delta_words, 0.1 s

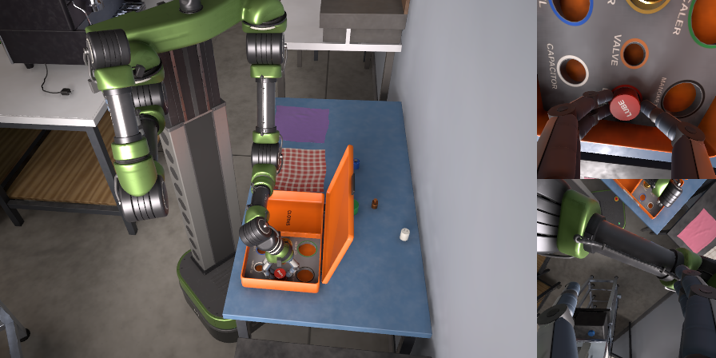R -393 673 908, 0 100 0, 61 0 -79, 126, tips 0 -75 146, 12 74 147, -12 74 147. L -20 1299 864, 0 100 0, 100 0 -4, 37, tips 0 27 145, 12 -27 146, -12 -27 146. Base. Camera 1334, -3 70 71, 100 5 0

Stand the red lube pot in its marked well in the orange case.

R right 0 tipaway 0 L right 1 up 6 away 2 open 15t500509500i500493500m500493500 B500500500
